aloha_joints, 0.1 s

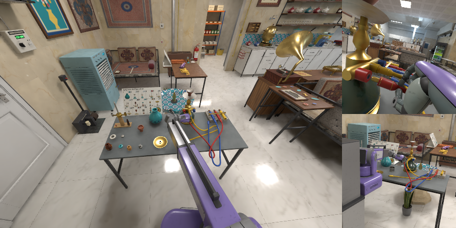R joints -19 80 213 -68 -76 126, 821 62 138, 53 -30 -79, 5 -92 39, 0, tips 17 37 104, 19 58 105, 7 32 70, -8 28 64, -17 31 56. Torso joints 629. Base. Camera 41 176 858, 76 4 -65, 5 -100 0
[-0.329, 1.395, 0.213, -1.183, -1.328, 2.198, 0.00, 0.017, 0.037, 0.104, 0.019, 0.058, 0.105, 0.007, 0.032, 0.070, -0.008, 0.028, 0.064, -0.017, 0.031, 0.056, 0.629, 0.000, 0.000, 0.000]

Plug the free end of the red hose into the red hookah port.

[-0.329, 1.398, 0.218, -1.183, -1.332, 2.196, 0.00, 0.021, 0.057, 0.090, 0.024, 0.037, 0.087, 0.007, 0.033, 0.070, -0.008, 0.028, 0.063, -0.017, 0.031, 0.057, 0.629, 0.000, 0.000, 0.000]
